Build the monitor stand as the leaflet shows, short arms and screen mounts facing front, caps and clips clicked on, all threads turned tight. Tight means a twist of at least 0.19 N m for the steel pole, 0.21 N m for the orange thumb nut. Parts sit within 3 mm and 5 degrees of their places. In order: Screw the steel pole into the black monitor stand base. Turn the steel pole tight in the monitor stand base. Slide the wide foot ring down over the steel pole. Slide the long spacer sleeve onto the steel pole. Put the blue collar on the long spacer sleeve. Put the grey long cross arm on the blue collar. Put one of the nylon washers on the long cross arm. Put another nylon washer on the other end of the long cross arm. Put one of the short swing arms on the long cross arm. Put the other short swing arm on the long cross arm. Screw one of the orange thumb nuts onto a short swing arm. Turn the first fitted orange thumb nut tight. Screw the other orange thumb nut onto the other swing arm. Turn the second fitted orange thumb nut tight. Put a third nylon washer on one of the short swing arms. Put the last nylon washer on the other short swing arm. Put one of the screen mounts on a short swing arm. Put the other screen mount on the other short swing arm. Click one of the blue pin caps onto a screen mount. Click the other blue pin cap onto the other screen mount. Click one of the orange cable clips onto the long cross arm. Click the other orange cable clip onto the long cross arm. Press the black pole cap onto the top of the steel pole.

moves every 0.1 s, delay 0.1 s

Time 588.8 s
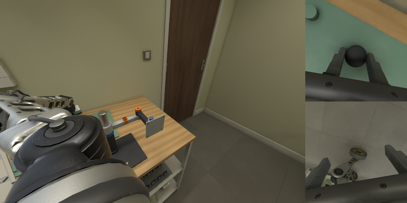C529 R582630134500600500457500409110e524539109 L366614386465588531566500575041e401535306 E555530

L539468482500481500500
L540469482500480500500
L541469482500480500500
L541470481500480499500e501485494
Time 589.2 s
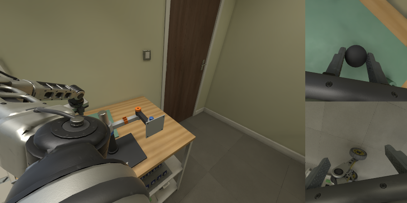C529 R582630134500600500457500409110e524539109 L383599378457588520542500591041e401521302 E555530

L540470481500480499500e501491497
L540469481500479500500
L541469481499479500500
L541469481499480499500
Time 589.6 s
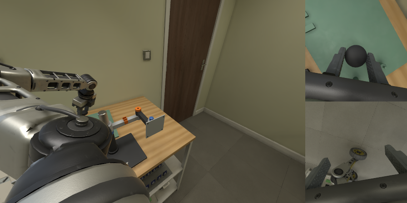C529 R582630134500600500457500409110e524539109 L401585370453588507513499599041e402516302 E555530

L541470481499480499500
L542470481499480499500
L542469482499480499500e510489513
L542469482500479499500e516477513
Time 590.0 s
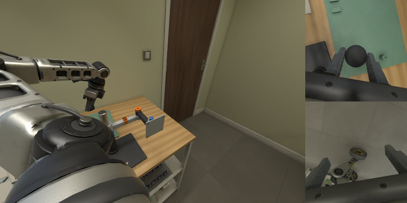C529 R582630134500600500457500409110e524539109 L417573362453588494487499599041e404514305 E555530

L543469481500479499500e520470512
L543470481499480499500e523468510
L544474481499479499500e526467508
L541481482499481499500e526470506
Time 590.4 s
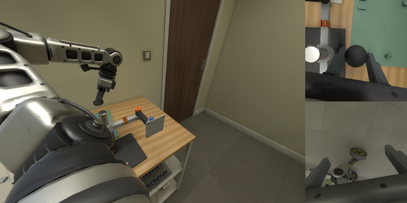C529 R582630134500600500457500409110e524539109 L438559353457588479454499589041e416498310 E555530

L534488485499484499500e520479505
L523494491500489498500e511491504
L511498497500495498500
hold
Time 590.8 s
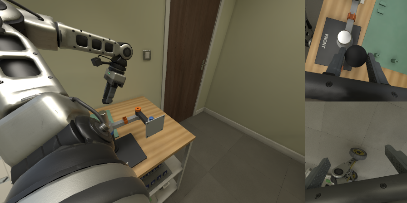C529 R582630134500600500457500409110e524539109 L448555349462588472440499580041e421493312 E555530

hold
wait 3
L500500501
hold
hold
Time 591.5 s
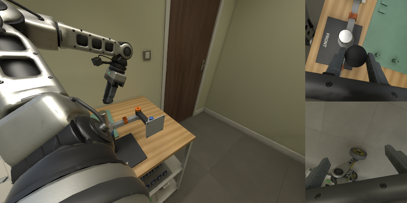C529 R582630134500600500457500409110e524539109 L448555349462588472440500580041e421493312 E555530

hold
L497501490
L494502480
L493503476
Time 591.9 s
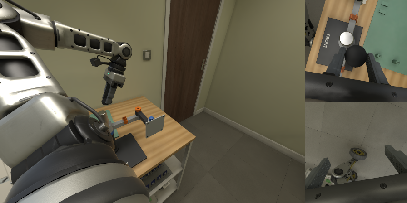C529 R582630134500600500457500409110e524539109 L447556345462588472440500580041e419492309 E555530

L493505477
L495506483
L497507491
L499508497
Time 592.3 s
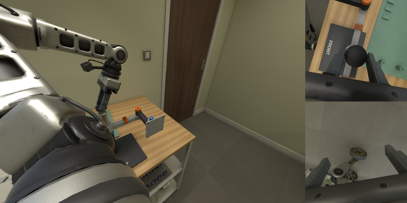C529 R582630134500600500457500409110e524539109 L445559337462588472440500580041e416492303 E555530

L500509499
hold
L500502500
hold
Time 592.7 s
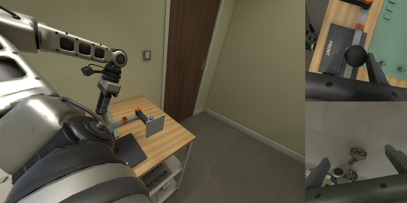C529 R582630134500600500457500409110e524539109 L445561337462588472440500580041e416492304 E555530

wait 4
L500501500500499501500
L500504500
L500505500500500500500
L500505500
